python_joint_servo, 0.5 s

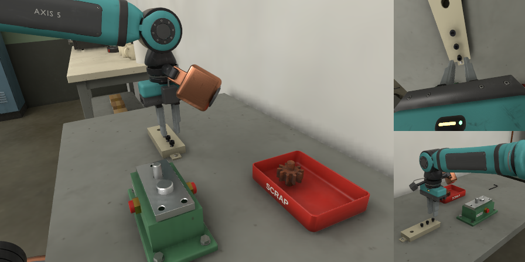R joints 12 -11 114 0 77 88, 525 -100 66, 0 0 -100, 98 -18 0, 22. Camera 279 -635 323, 47 78 -42, 84 -54 -7
arm.servo_j([0.213, -0.197, 1.998, 0.002, 1.337, 1.540])
arm.gripper.move(0.022)

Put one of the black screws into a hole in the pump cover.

arm.servo_j([0.214, -0.188, 2.037, 0.002, 1.289, 1.538])
